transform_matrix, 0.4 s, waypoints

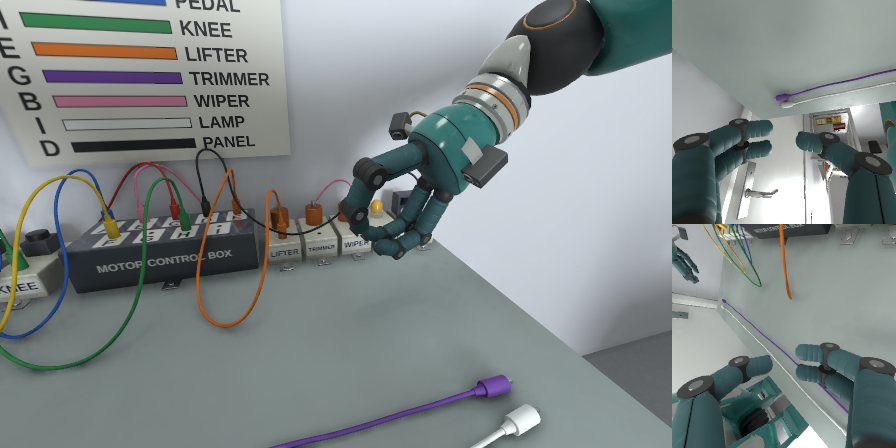R 426 -64 939, -13 71 -69, 46 -57 -68, 22, tips 0 -20 130, 12 19 130, -12 19 130. L 352 470 936, -60 22 -77, -30 -95 -4, 22, tips 0 20 129, 12 -19 131, -12 -19 130. Base. Head -7 25. Camera 200 -11 1063, 90 -11 -42, -12 -99 0
right matrix: 0.878 0.460 -0.132 0.426 0.407 -0.573 0.711 -0.064 0.251 -0.678 -0.691 0.939; gripper: 0.022; thumb: 0.000 -0.020 0.130; index: 0.012 0.019 0.130; middle: -0.012 0.019 0.130
left matrix: 0.741 -0.305 -0.598 0.352 -0.213 -0.952 0.222 0.470 -0.636 -0.037 -0.771 0.936; gripper: 0.022; thumb: 0.000 0.020 0.129; index: 0.012 -0.019 0.131; middle: -0.012 -0.019 0.130
base: 0.000 0.000 0.000
head: -0.122 0.435

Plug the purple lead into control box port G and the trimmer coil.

right matrix: 0.958 0.276 -0.083 0.373 0.288 -0.905 0.312 -0.144 0.011 -0.323 -0.946 0.904; middle: -0.012 0.019 0.131
left matrix: 0.877 -0.010 -0.480 0.285 0.061 -0.990 0.131 0.495 -0.476 -0.144 -0.867 0.900; middle: -0.012 -0.019 0.131
head: -0.120 0.436
